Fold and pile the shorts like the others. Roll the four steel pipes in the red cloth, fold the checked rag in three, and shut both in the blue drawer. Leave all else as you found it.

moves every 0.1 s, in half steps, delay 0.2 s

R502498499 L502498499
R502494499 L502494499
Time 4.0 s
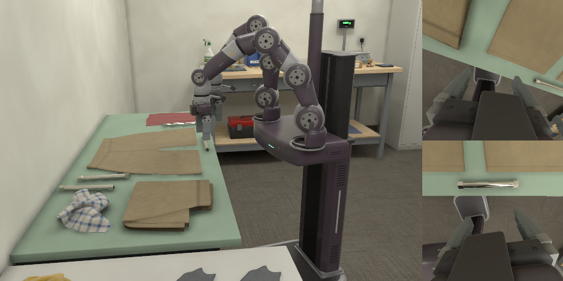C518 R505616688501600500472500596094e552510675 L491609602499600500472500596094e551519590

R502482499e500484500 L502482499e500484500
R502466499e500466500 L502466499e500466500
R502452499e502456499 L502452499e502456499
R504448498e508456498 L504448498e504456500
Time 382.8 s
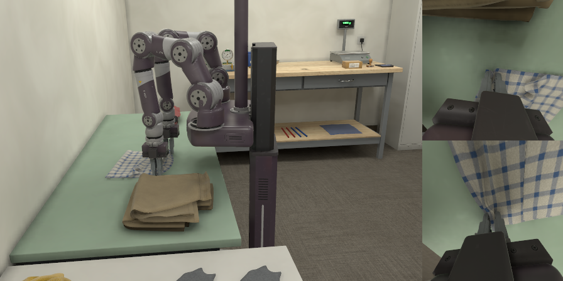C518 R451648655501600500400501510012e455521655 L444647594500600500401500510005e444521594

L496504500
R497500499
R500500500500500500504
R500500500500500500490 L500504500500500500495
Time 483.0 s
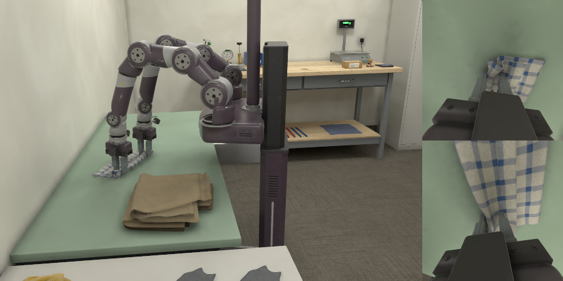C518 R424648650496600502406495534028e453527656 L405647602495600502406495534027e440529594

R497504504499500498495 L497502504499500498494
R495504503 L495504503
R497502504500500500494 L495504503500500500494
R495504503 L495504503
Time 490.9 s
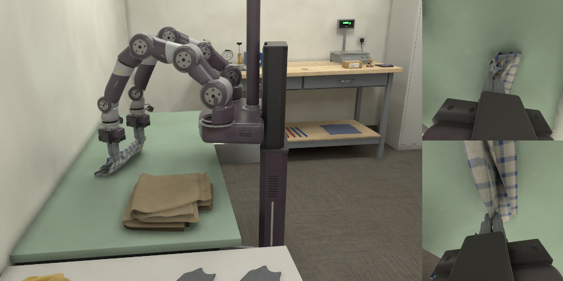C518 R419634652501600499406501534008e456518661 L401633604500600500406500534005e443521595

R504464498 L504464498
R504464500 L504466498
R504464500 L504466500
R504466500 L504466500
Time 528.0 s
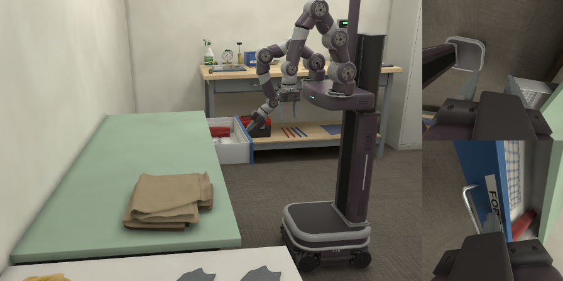C518 R548664781434575494425434493000e573553783 L589616681500600500400500491060e616495687

R448494496
R448494496499502507500
R448492496499500507500
R451492496499500507500
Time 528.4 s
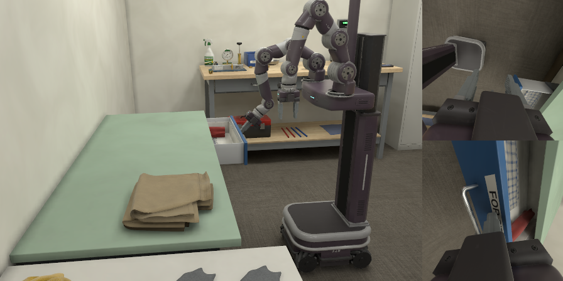C518 R540665780432573494427432494000e572554783 L589616681500600500400500491060e616495687

R451492496499502507500
R449492497499502507500
R446492497
R444492497499502507500
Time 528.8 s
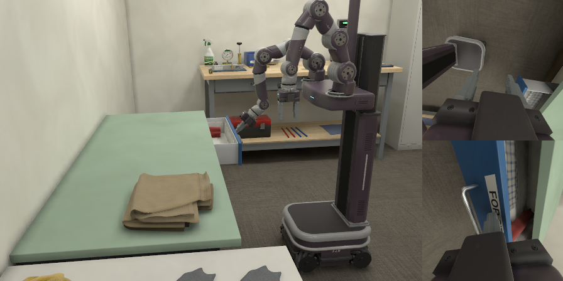C518 R532665779431572494428431494000e572554783 L589616681500600500400500491060e616495687

R444492496
R444492497499502507500
R444492496
R444492497499502507500
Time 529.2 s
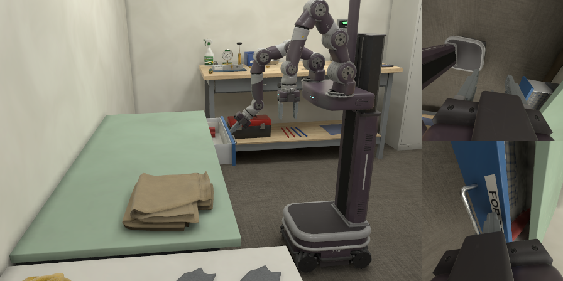C518 R524665778430571494429430494000e571555783 L589616681500600500400500491060e616495687

R444492497
R444490497499502507500
R446490497
R446490497499502507500
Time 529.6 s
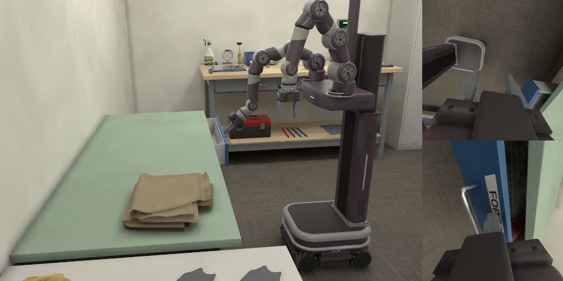C518 R515665778429570493430429494000e570556783 L589616681500600500400500491060e616495687

R449490497
R450490499499502507500
R452490498
R454490499499502507500
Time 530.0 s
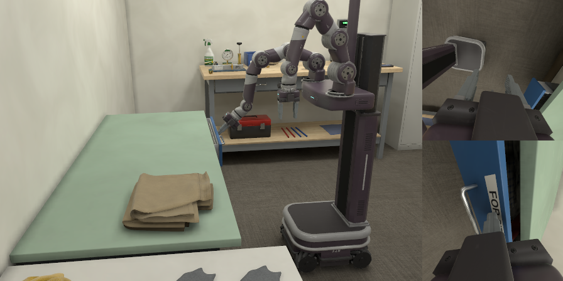C518 R507665777429570493431428493000e569559782 L589616681500600500400500491060e616495687

R459490499
R459490499
R462490500
R469490501
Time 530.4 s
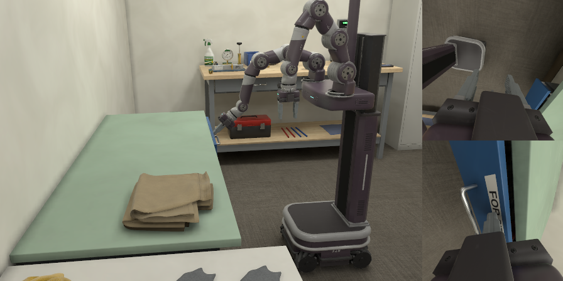C518 R500665776428569493431428494000e568561782 L589616681500600500400501491060e616495687

R471490501
R476490501
R479490502
hold
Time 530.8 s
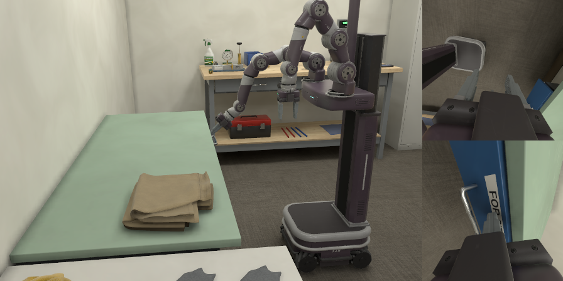C518 R496665776428569493431428493000e567562782 L589616681501600500400501491060e616495687

R483490502499502507500
hold
hold
R483490502
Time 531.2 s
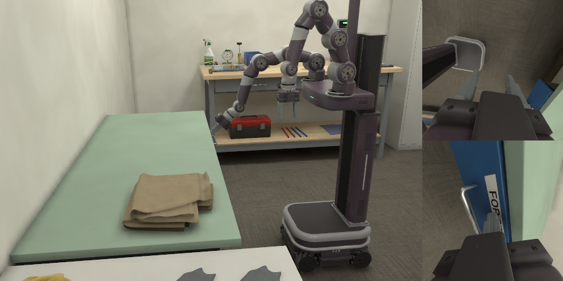C518 R496665776427568493432427494000e567563782 L589616681501600500400501491060e616495687

R480490501
R479490502
R476490501
R476490501
R474490502
